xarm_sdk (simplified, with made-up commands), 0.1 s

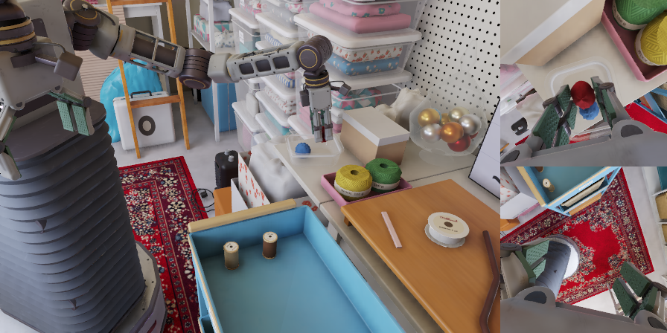R 466 -223 344, 0 0 -100, 0 -100 0, 112. L 693 453 93, 17 8 -98, 45 -89 0, 37. Camera 912 -509 620, -35 75 -56, 91 42 0
right.set_servo_cartesian([466.3, -223.2, 343.7, -179.9, 0.2, 0.0])
right.set_gripper_position(849)
left.set_servo_cartesian([693.0, 453.5, 92.6, 179.9, -10.8, 27.0])
left.set_gripper_position(284)

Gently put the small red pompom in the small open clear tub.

right.set_servo_cartesian([466.2, -223.4, 343.7, -180.0, 0.1, 0.0])
left.set_servo_cartesian([692.2, 456.8, 72.9, 180.0, -10.7, 27.6])
left.set_gripper_position(279)
